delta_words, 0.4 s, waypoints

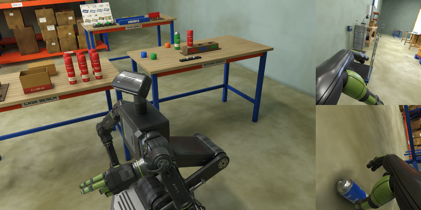R -394 1360 1473, 25 90 37, -82 0 57, 84, tips 15 -3 125, 23 96 126, 6 97 125, -10 40 66, -22 39 60. L -234 602 630, -79 57 25, 51 36 78, 96, tips 15 12 123, 23 -106 124, 6 -106 125, -10 -40 66, -21 -39 59. Base. Camera 1472, -3 46 89, 100 6 0

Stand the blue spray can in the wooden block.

R right 30 down 50 away 30 tipaway 0 close 13t500507500i500493500m501494500r500500500l500500500 L down 1 tipaway 0t500500500i500500500m500500500l500500500
